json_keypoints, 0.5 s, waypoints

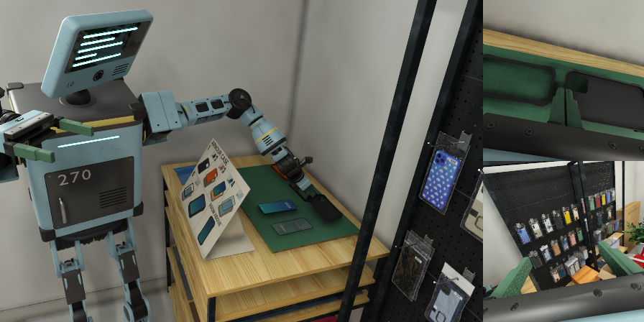R 451 -103 567, 74 67 -7, 67 -74 -3, 110. L 248 832 66, 16 65 -75, 97 -24 0, 1. Base. Camera 1180 -206 884, -73 52 -45, 55 83 6
{"right": {"points": [362.3, -183.7, 575.3, 407.5, -55.1, 569.3, 494.5, -151.5, 565.0]}, "left": {"points": [228.2, 754.5, 155.0, 257.6, 829.6, 65.5, 237.5, 834.6, 65.5]}, "base": [0.0, 0.0, 0.000]}

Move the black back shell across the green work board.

{"right": {"points": [362.2, -183.5, 575.6, 407.4, -54.9, 569.5, 494.4, -151.4, 565.2]}, "left": {"points": [27.6, 734.5, 154.5, 71.3, 801.2, 64.2, 53.4, 810.1, 64.3]}}
